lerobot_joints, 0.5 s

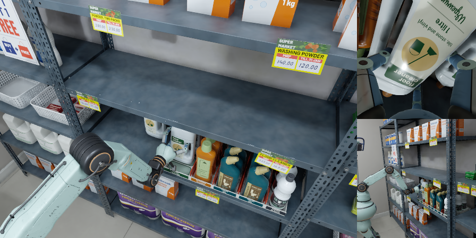R joints 21 51 100 -18 -67 -82, 715 -205 161, 100 -8 0, 8 100 -3, 100, tips 0 -60 145, 47 34 146, -47 29 147. Torso joints 313. Base. Camera -35 -556 1071, 66 30 -69, 42 -91 0
{"j1.pos": 21.0, "j2.pos": 51.3, "j3.pos": 99.6, "j4.pos": -18.0, "j5.pos": -66.9, "j6.pos": -82.5, "grip.pos": 70, "thumb_x.pos": 0.0, "thumb_y.pos": -60.0, "thumb_z.pos": 145.5, "index_x.pos": 47.1, "index_y.pos": 34.5, "index_z.pos": 145.8, "middle_x.pos": -46.7, "middle_y.pos": 29.3, "middle_z.pos": 147.4, "t1.pos": 313.1, "forward.pos": 0.0, "left.pos": 0.0, "turn_left.pos": 0.0}

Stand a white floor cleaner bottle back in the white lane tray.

{"j1.pos": 21.4, "j2.pos": 53.2, "j3.pos": 97.1, "j4.pos": -20.2, "j5.pos": -66.7, "j6.pos": -82.9, "grip.pos": 60, "thumb_x.pos": 0.0, "thumb_y.pos": -30.5, "thumb_z.pos": 142.3, "index_x.pos": 40.6, "index_y.pos": 23.0, "index_z.pos": 145.9, "middle_x.pos": -38.9, "middle_y.pos": 6.7, "middle_z.pos": 145.0, "t1.pos": 313.5, "forward.pos": -0.1, "left.pos": -0.1, "turn_left.pos": 0.0}
